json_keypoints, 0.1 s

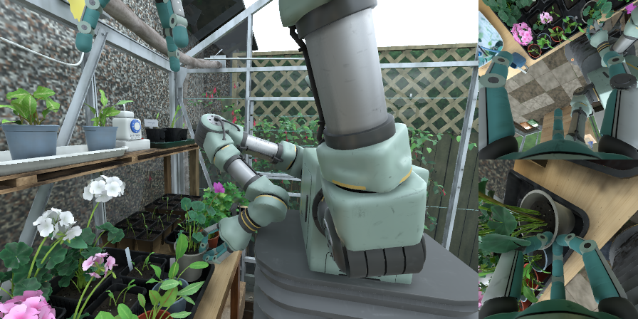R 349 9 961, 70 -6 -71, -71 5 -71, 3, tips 0 -17 146, 5 2 145, -5 2 146. L 367 222 1423, 0 -1 -100, 0 -100 1, 142, tips 0 82 147, 71 -41 147, -71 -41 147. Camera 164 538 1315, 19 -97 -16, -98 -19 2
{"right": {"points": [264.9, 16.1, 1046.0, 357.5, 8.5, 969.2, 341.1, 9.8, 952.8], "thumb": [0.0, -17.4, 146.1], "index": [5.3, 2.3, 145.5], "middle": [-5.3, 2.0, 145.8]}, "left": {"points": [366.8, 222.4, 1543.3, 367.0, 140.5, 1423.9, 366.8, 302.6, 1422.7], "thumb": [0.0, 82.0, 146.6], "index": [71.1, -41.0, 146.5], "middle": [-71.1, -41.0, 146.5]}}

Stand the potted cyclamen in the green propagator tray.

{"right": {"points": [265.7, 17.0, 1094.5, 359.3, 7.2, 1018.9, 340.2, 9.1, 999.8], "thumb": [0.0, -4.0, 139.5], "index": [-12.1, -7.1, 133.1], "middle": [13.9, -8.1, 132.3]}, "left": {"points": [366.5, 222.0, 1543.5, 366.9, 140.2, 1424.0, 366.6, 302.3, 1423.0]}}
